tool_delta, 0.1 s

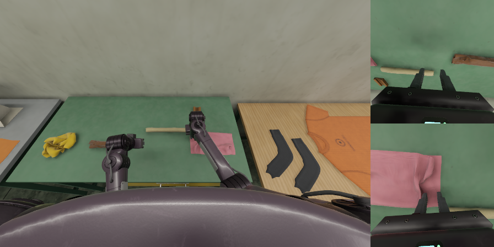R 57 719 377, 0 100 0, -99 0 -12, 24. L -260 632 290, 0 91 42, -100 0 0, 40. Base. Head 0 56. Camera 1643, 0 83 56, 100 0 0

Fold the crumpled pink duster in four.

R496500498500500494500 L500500500 B500500500
